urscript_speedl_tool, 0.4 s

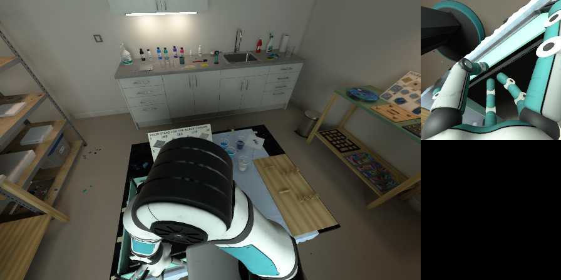R -188 799 120, 0 100 0, -20 0 98, 25, tips 0 -21 147, 113 -36 129, 12 17 147, -12 17 147, -109 -36 132. Base. Camera 961, 0 70 72, 100 0 0

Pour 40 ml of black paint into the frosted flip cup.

speedl(in_tool([0.000, 0.000, 0.001, 0.00, 0.00, 0.00]), a=5)
rq_move(4)
set_thumb([0.000, -0.164, 0.000])
set_index([-0.069, 0.021, 0.045])
set_middle([0.099, 0.137, -0.002])
set_ring([-0.101, 0.141, -0.002])
set_little([0.068, 0.023, 0.042])
set_base([0.000, 0.000, 0.000])
